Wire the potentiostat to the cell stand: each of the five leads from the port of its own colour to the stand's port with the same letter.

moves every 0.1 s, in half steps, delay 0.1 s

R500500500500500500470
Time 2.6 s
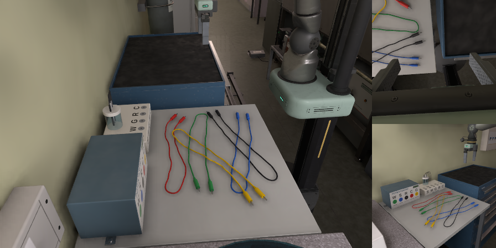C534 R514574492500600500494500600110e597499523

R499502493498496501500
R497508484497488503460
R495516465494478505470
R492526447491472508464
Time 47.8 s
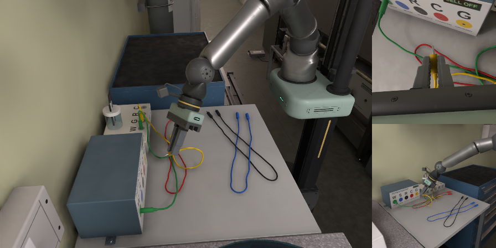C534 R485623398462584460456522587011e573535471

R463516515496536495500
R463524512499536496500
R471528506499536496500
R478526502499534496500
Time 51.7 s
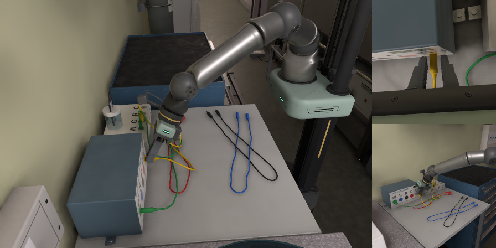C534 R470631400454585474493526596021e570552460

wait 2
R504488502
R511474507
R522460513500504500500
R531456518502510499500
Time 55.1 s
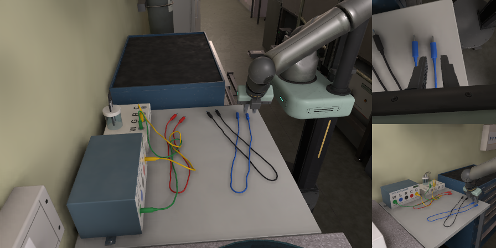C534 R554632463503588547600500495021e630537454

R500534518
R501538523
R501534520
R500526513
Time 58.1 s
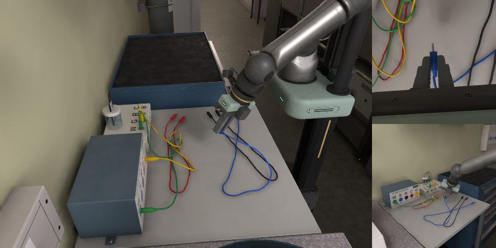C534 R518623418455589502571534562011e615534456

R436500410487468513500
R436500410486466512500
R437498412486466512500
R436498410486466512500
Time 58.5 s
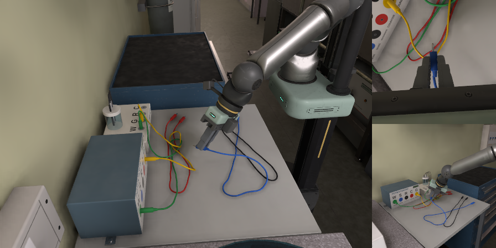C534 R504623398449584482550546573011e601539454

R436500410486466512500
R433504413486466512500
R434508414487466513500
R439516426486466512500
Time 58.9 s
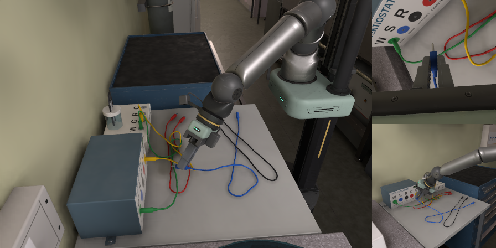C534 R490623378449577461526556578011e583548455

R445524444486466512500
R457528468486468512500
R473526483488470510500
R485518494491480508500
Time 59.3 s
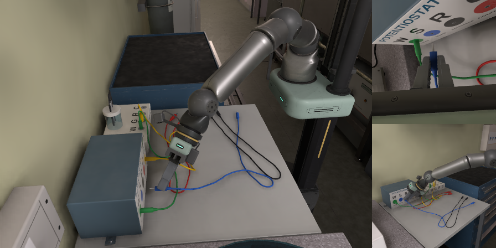C534 R480628368455569443502565576011e565557462

R490512501
hold
hold
hold
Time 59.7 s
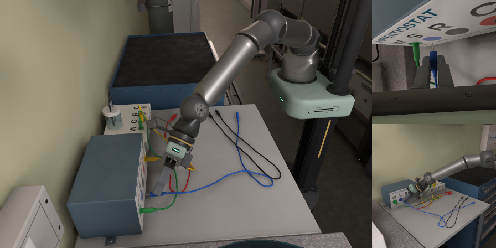C534 R478630367457566438496567574011e562558464

hold
hold
R496502498
R492502496
R489502496
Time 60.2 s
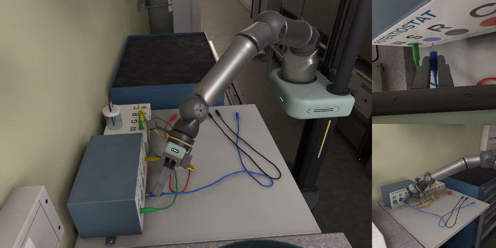C534 R477631367457566438496567574011e561559464

R486498499
R484498500
R484500500
hold
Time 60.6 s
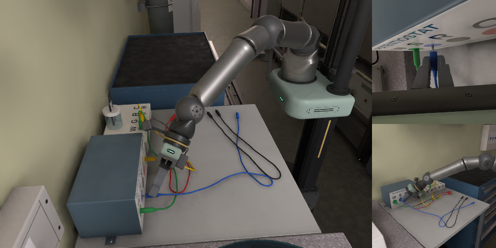C534 R475631367457566438496567574011e560562463

hold
hold
R486496502500498500500
R477496504499498498500
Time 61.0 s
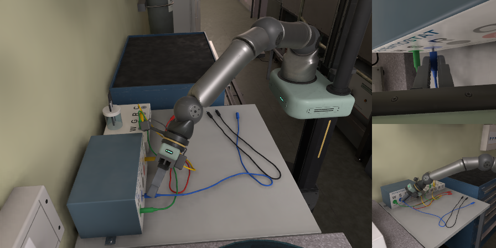C534 R474631367458567438496567574011e559563463

R473494505
R469494503
R469494503
R470494504
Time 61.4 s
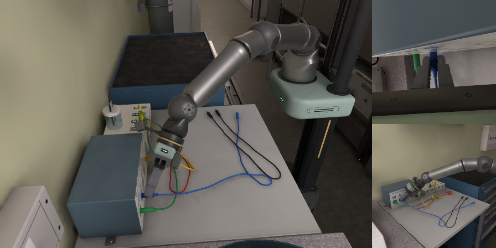C534 R472630367461568437496567574011e557567464

R469494503
R474494503
R490496503498502504500
R504498502
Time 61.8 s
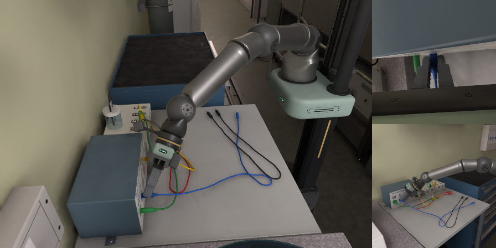C534 R472631366462567437496567574011e557567464

R507498502500500503500
hold
hold
R505498503502500499510
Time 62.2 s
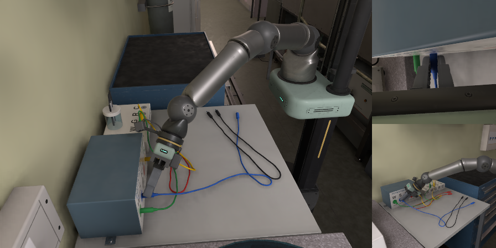C534 R472631366460567437495567574011e557566464

hold
hold
hold
hold
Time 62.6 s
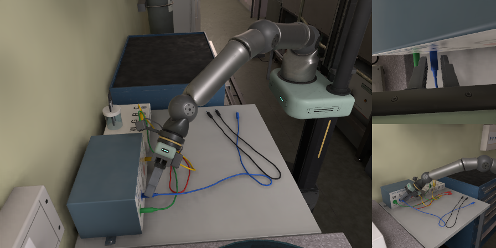C534 R473630367461567437495567574021e558565464

hold
R504490507
R507478515500502500500
R513462525499504498500
R517454536502508496500
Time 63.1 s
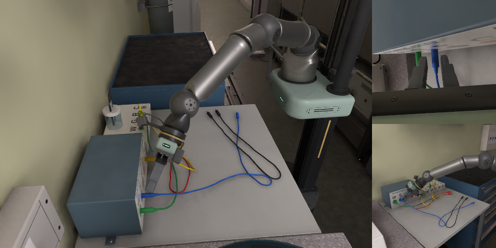C534 R474626370460567437496567574021e559557466

R515446550504520492500
R513446559505530488500e562432490
R508448566508534485500e567444486
R506452570508536485500
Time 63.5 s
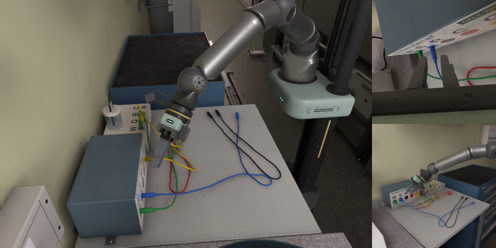C534 R477614382455573448516564575021e570542466

R503458573508536485500
R504462570508536485500
R502466568508536485500
R504470567508536485500
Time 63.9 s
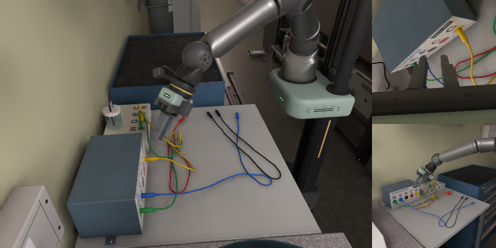C534 R478606398452580465543556571021e580535466

R505476569508536488500
R505482569508536488500
R504486567508534485500
R502492568508534485500
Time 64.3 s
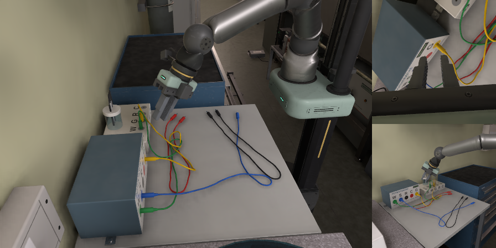C534 R479601413453587483566547559021e584533465

R502500568507536486500
R505506569508536485500
R505512569508534485500
R504518567507534486500
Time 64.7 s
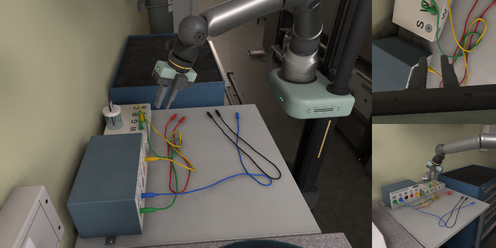C534 R480602428461592500584536541021e584533465

R505524569507534486500
R505530569508534485500
R505534569508536485500
R505540566507534486500e480526491
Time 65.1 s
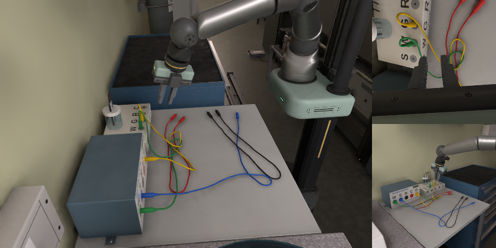C534 R481608443473595514595525518021e581536464

R505544566507534486500
R505546566507536486500
R504552567507534486500
R504556564508534485500
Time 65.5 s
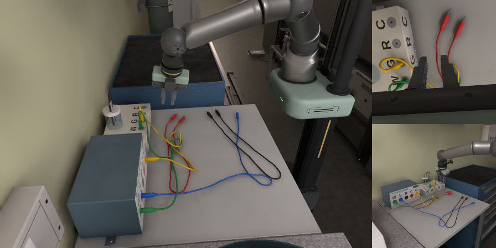C534 R482618458488596524599514494021e575542463

R504556554507534484500
R503550541506534485500
R504536523507534486500
R503526510508534488500
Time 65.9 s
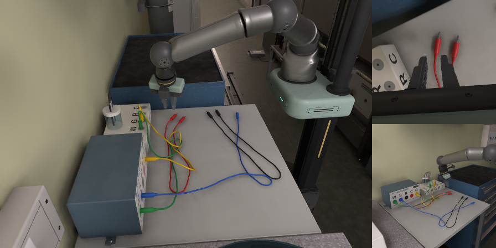C534 R483629467506595530595504468021e566552464

R501516502507528489500
R500508500504520492500
R500504500
hold
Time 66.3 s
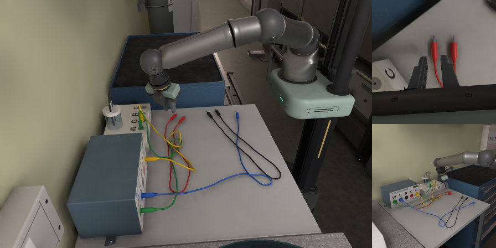C534 R483631468516593532589500454021e560558465

R502500499500500500500
hold
R501502502
R504518507500502500500
R506534510500504500500
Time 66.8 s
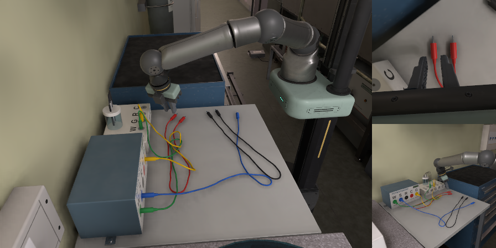C534 R483633468517593532588500453021e560558465

R507540512
R506536510500502500500
R505526509
R502518506
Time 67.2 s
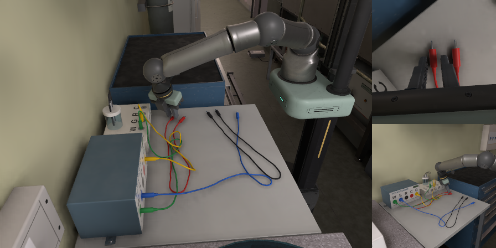C534 R485641470517593531588500452021e560560464

hold
hold
R500500500500500500480
hold
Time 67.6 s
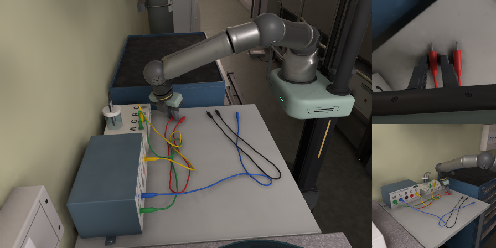C534 R485642471517593531588500452011e560560464

hold
hold
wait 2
R500482500
R500460500498502501500
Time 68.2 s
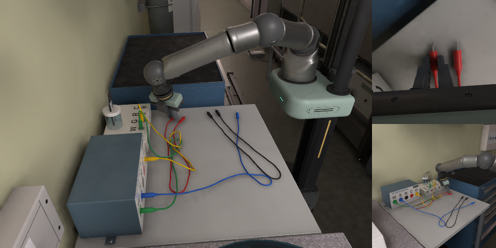C534 R485640471517593532588500452011e560559464

R500438500495506509500e523462499
R500422500493512516500
R500414500491516523500
R496418501489518527500
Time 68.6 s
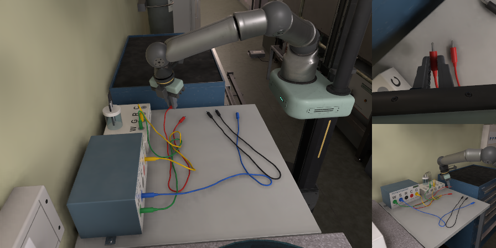C534 R485624471509596525583507445011e567548465

R490430501489520530500
R486442502489520530500
R481462503487520529500
R479478499487518529500
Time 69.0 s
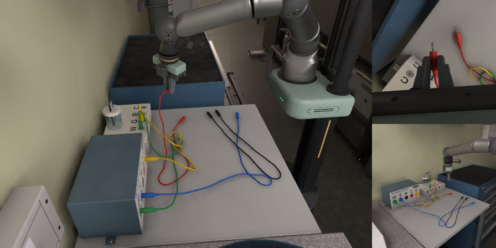C534 R482612471490598516570519432011e577537466

R477490501489518530500
R477496501489520530500
R477498501487520529500
R477498501489520530500
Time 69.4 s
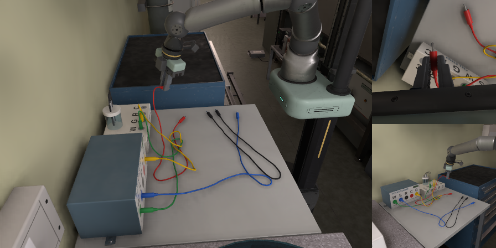C534 R477610471470595510555526420011e582534465

R478498502489520530500
R479498499487518529500e524502485
R476496502487518529500
R477498501489520530500
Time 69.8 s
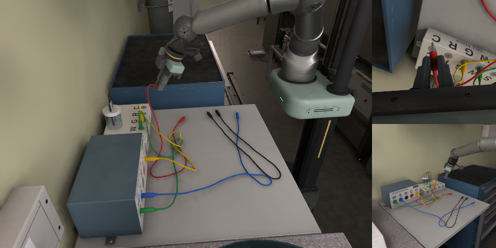C534 R472610471451587507536528411011e587534462

R478498502489520530500
R478498502489518530500
R477496501489518530500
R477498501487520529500
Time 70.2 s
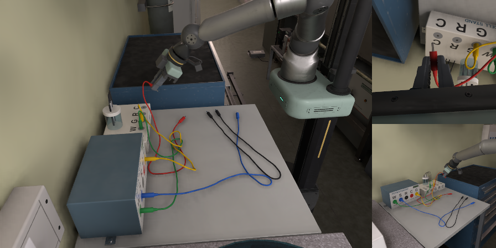C534 R467609472433574509516525405011e591536459

R477498501487520529500
R477498501489520530500
R478504502489520530500e505534475
R478512502489518530500e498534478
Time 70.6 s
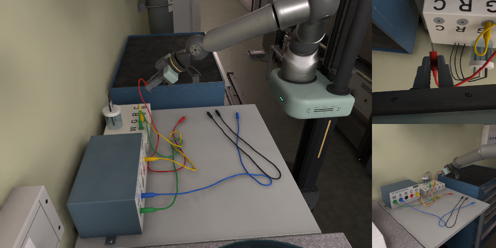C534 R462609472420559514496518402011e592542455

R478524502486518530500e483516496
R481536503487520529500e461490522
R485542504489520527500e454490526
R492538499489516527500e467514507
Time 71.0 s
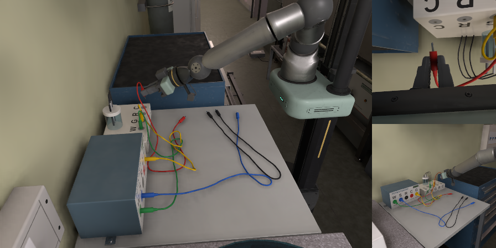C534 R457616473412542522479505402011e586543457

R496530498493510519500e484526493
R497518500e492520491
R498508501
hold
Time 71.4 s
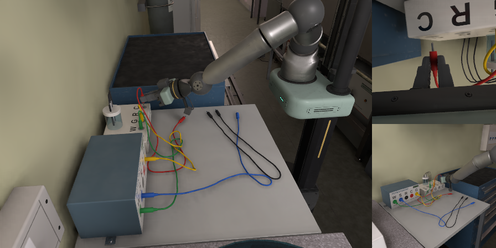C534 R457621473409535524474500403011e583547455

hold
hold
R500504500e495496504
R500508500e491494508
R500510500e488496510
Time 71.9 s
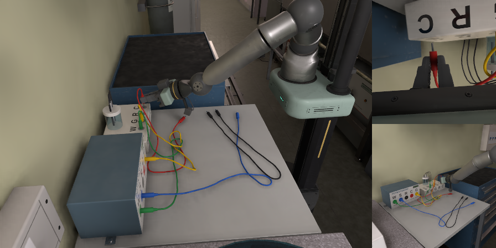C534 R457622473409535524474500403011e582547456

R500514500e486498509
R499516498
R500516500499500498500
R502512499
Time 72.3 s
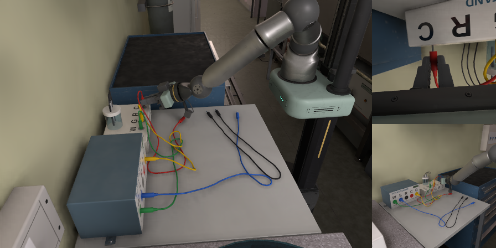C534 R457625473409535524474500403011e580547457

hold
hold
R503514500500500497500
R504522499502500496500
R504528499501500494500
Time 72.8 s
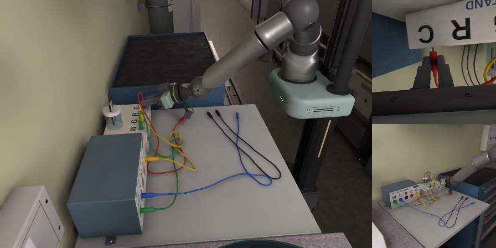C534 R457625473409534524474500403011e580548457

R504532499
R504530499
R506532498e490502506
hold
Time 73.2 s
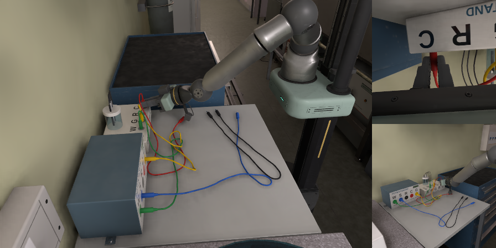C534 R457626473409533525474500403011e579549457

R506528498
R504512499499500493500e492488512
R500498500501500494500
R500494500
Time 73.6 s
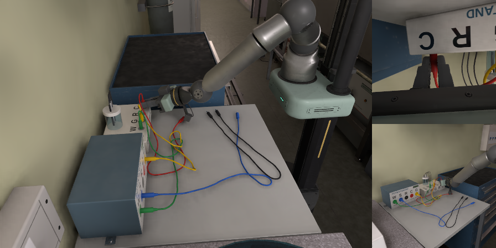C534 R457627473409533525474500403011e578547459

hold
hold
R502494499500500503510
hold
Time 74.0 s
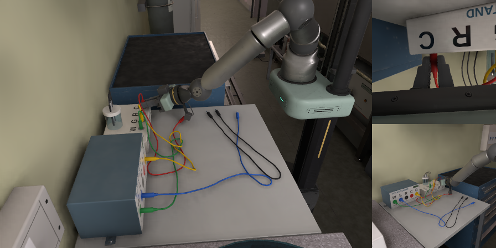C534 R457627473410535525474501403011e578546459

hold
hold
hold
hold
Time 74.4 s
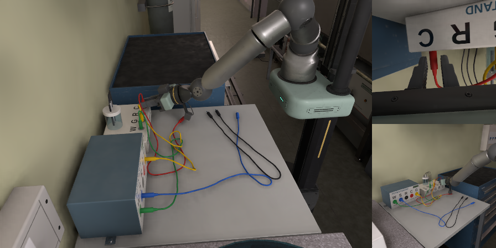C534 R457626472409534525474500403021e578546459

R512492498
R526480494502500499500
R541468489502498496500
R548462486504496492500
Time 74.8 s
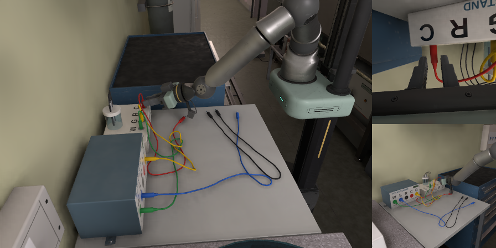C534 R462622471410535524475502403021e583541460

R547466487506490482500
R539474488511484473500
R530484493513484468500
R525494492512484467500
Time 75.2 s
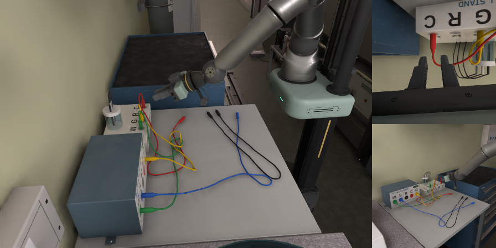C534 R471616468415549519486512402021e590529467

R518500493512482467500
R516500494513480468500
R516498494514480467500
R518498493514482467500
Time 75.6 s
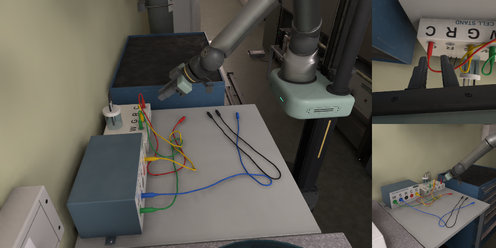C534 R475616467427567513503523403021e583518483

R516498494513482468500
R518498493513480468500
R519498495513480466500
R519500495513482466500
